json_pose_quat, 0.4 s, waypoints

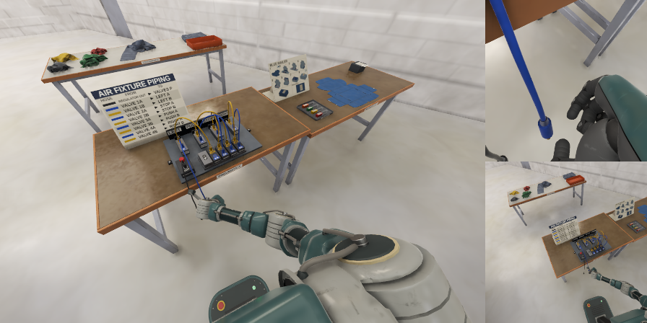R 525 -21 730, 14 29 -95, 50 -84 -18, 15, tips 17 26 106, 17 68 108, 7 43 74, -10 40 66, -21 39 59. Base. Head -23 50. Camera 124 -32 1563, 59 -25 -77, -39 -92 0
{"arm": {"position": [0.525, -0.021, 0.730], "rotation": [0.125, -0.954, -0.251, -0.107], "gripper": 0.015, "thumb": [0.017, 0.026, 0.106], "index": [0.017, 0.068, 0.108], "middle": [0.007, 0.043, 0.074], "ring": [-0.010, 0.040, 0.066], "little": [-0.021, 0.039, 0.059]}, "base": [0.000, 0.000, 0.000], "head": [-0.398, 0.880]}

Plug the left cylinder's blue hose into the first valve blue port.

{"arm": {"position": [0.539, -0.010, 0.725], "rotation": [0.126, -0.954, -0.249, -0.109], "index": [0.017, 0.068, 0.107], "middle": [0.007, 0.043, 0.073], "ring": [-0.010, 0.040, 0.065], "little": [-0.020, 0.038, 0.059]}, "head": [-0.397, 0.878]}
